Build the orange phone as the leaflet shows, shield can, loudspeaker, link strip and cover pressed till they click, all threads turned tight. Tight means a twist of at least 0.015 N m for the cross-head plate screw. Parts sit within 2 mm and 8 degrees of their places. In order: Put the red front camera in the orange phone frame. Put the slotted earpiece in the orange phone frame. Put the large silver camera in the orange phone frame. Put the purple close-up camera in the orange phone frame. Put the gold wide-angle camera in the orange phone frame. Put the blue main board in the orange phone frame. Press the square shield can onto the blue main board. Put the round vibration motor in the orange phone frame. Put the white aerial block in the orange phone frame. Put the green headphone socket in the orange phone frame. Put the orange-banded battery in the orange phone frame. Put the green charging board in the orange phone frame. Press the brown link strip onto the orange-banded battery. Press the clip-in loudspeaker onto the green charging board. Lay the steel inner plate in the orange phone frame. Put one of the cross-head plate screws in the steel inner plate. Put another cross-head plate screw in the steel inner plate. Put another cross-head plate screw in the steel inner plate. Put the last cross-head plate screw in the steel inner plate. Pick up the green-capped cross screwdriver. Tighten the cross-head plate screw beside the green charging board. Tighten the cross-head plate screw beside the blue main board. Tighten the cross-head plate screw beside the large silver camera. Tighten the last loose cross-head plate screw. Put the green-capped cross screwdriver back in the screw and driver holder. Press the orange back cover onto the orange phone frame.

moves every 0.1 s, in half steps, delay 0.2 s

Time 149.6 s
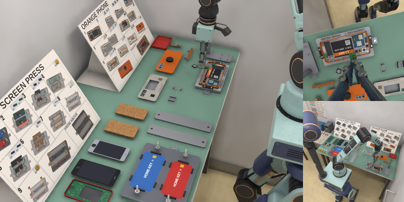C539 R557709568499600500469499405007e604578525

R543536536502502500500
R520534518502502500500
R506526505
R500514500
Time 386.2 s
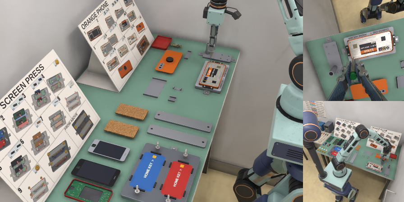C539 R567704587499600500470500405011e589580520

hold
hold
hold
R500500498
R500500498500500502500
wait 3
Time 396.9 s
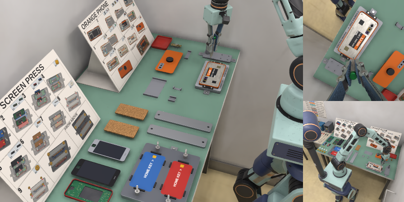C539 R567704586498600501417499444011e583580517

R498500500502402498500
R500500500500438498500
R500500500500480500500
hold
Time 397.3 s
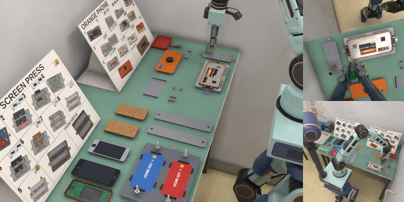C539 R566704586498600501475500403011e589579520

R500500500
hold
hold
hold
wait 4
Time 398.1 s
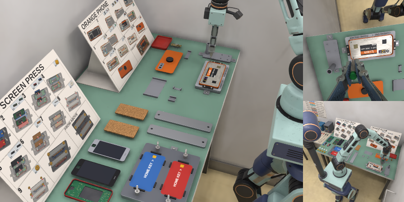C539 R567704586498600501479500402011e590579520

R500500502
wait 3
R500504500
R500506500
R500508500
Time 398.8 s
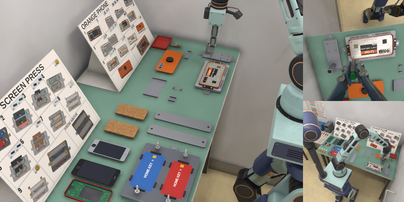C539 R566704586498600501479500402011e590579520

R500508500500508500500
R500506500500544500500
R500506500498582500500
R500506500498602500500
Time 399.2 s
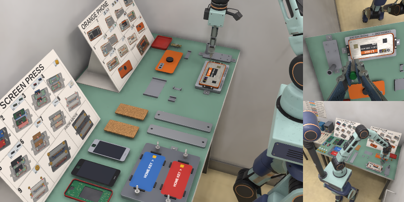C539 R566705586497600501473500404011e589579521

R500506500498604500500
R500506500500606500500
R498506500500606502500
R498506498500604502500
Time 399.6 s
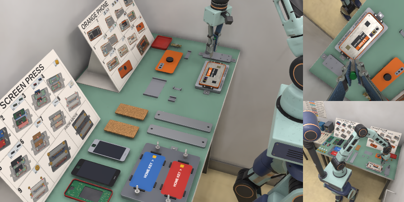C539 R567705587498600500415498448011e584581519

R498506498498604502500e461514486
R498506500498604500500
R498504500498604500500
R500504500500604502500
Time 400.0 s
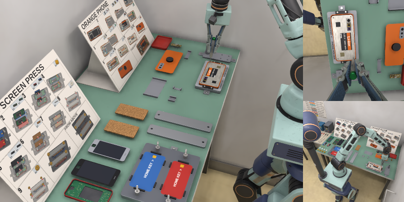C539 R567705586497600500403497523011e577583516

R500504500500604502500
R498504500498604500500
R498504500498604500500
R498504500500602500500
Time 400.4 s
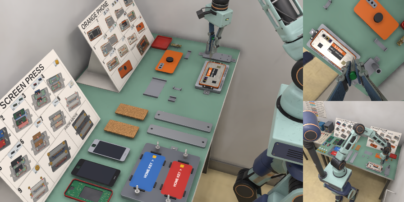C539 R567706586497600500449498586011e570586513

R498504500500594500500
R498498500500562500500
R498492500500514500500
R498492500502460500500
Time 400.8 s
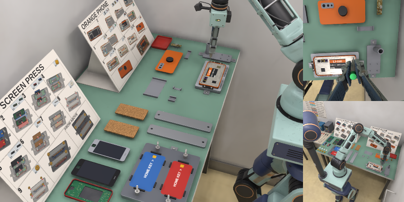C539 R567706586498600500512500599011e564590511

R500496500502416500500
R502498502500398500500
R500498502500396500500e527484512
R500500500502394498500
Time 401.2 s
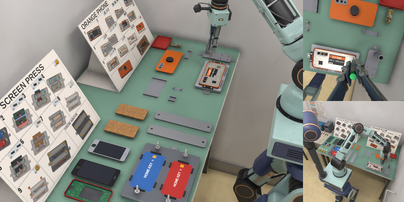C539 R567704586498600501479499598011e566588511

R500500498502394498500
R500500500502396500500
R500500502500396500500
R500500500500396498500
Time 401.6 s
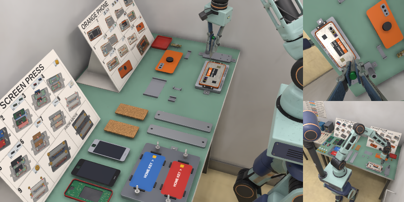C539 R567704586498600501415498553011e572584513

R498498500502396498500
R498498500502396500500
R500500500502396500500
R500500500500396498500
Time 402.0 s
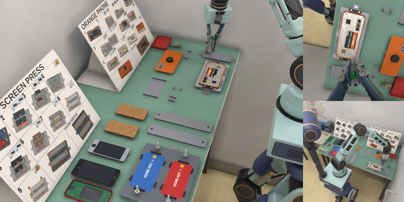C539 R567704586498600501401498486011e579581516

R500500500500396498500
R500498500502394500500
R500500500502404500500
R500506500500440500500
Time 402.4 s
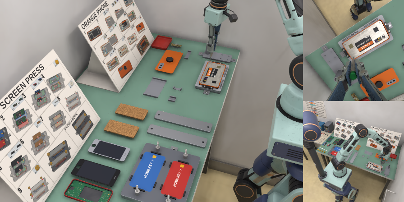C539 R566704586498600500441499419011e586580519

R498512500500486500500
R500510500500540500500
R500506498500584500500
R500506500498604502500e463510487
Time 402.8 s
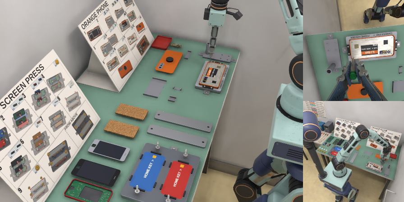C539 R566705587497600501478500403011e590579521

R500506500498606502500
R498506498498608500500
R498506498498608500500
R498506498498606502500
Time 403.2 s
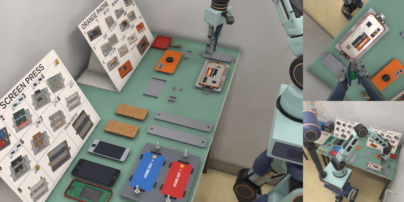C539 R567705587497600501417498444011e584581518

R498506498498608502500
R498506498498608502500
R498506500498608502500
R498506500498608502500
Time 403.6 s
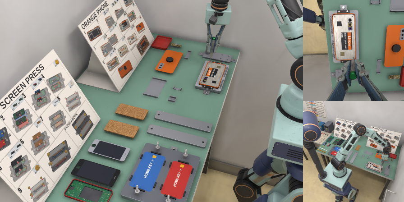C539 R567705587498600501401498511011e577582515

R498506500498608502500
R498506500500608500500
R498506500500606500500
R498506500498606502500
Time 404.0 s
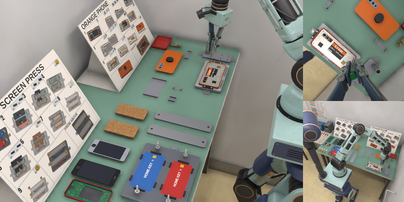C539 R567705586497600500447498585011e570586513

R498506500498602502500e463526487
R498506500500562500500
R496506500502522498500
R498506502500506500500
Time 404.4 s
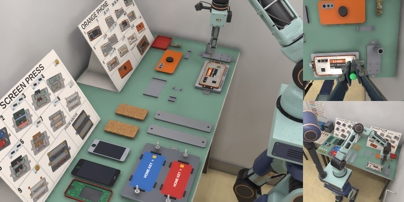C539 R567706586497600500517500599011e563590511

hold
hold
R498498500
R498494500502494500500
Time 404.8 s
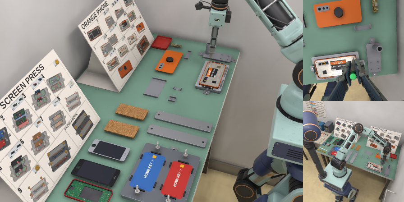C539 R567706586498600500521501598011e562591510

R500492500502456500500
R500496500502416500500
R500498502502400498500
R500500500500396498500
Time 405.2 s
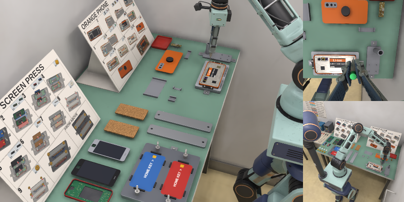C539 R567705586498600501498499600011e564589510

R500500500500396498500
R500498502502396500500
R500498502502394500500
R500500500500396500500
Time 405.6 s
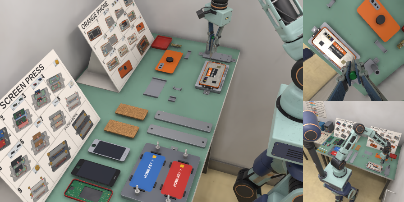C539 R567705586498600500427498569011e571585513

R498500500500396498500
R500500500502396498500e523490508
R500500498502398500500
R500500500502396500500
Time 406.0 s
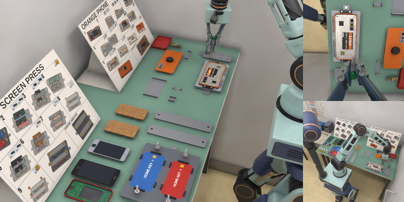C539 R567704587498600500400498495011e578582516

R500498502502394498500
R500500500500396498500
R498500500500396498500
R500500500500404500500
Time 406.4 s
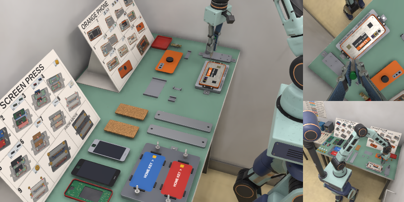C539 R566704586498600501433499425011e584580518

R500506500500442500500
R500512500500486500500
R500510500500542500500
R500506500500584502500
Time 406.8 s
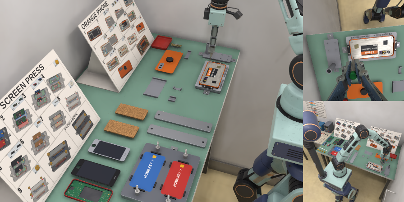C539 R566704587498600500482500402011e589579521

R500506500500602502500
R500506500498608500500
R498506500498606500500
R498506498498606500500e459512484
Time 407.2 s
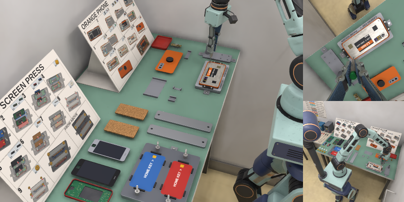C539 R567705587497600501430499429011e586580519

R498506498500608502500
R498506498500606502500
R500506500498608502500
R500506500496608502500
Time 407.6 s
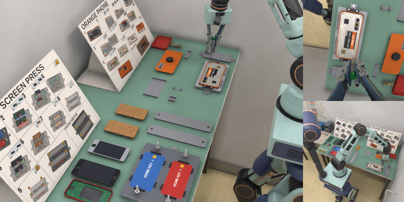C539 R567705586497600501400497501011e578582516

R498506500498606502500
R498506498498606500500
R498506498498606500500
R498506498498608502500
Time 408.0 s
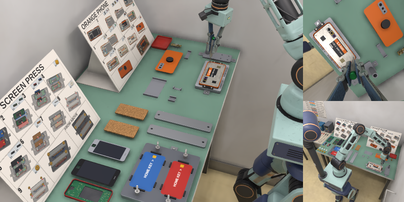C539 R567705587497600501431498572011e572585514

R498506498498608502500e461526484
R498506500498598500500
R498500500498564500500
R498494500500518500500
